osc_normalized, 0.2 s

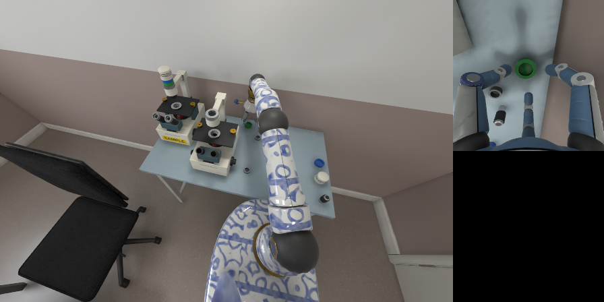R 706 154 66, 8 3 -100, 83 -55 6, 64, tips 0 -40 146, 35 20 146, -35 20 147. Base. Camera 10 164 717, 55 11 -83, 19 -98 0

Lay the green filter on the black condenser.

[0.000, 0.000, -0.017, 0.000, 0.000, 0.000, 0.09, 0.000, 0.000, 0.000, 0.000, 0.000, 0.000, 0.000, 0.000, 0.000, 0.000, 0.000, 0.000]
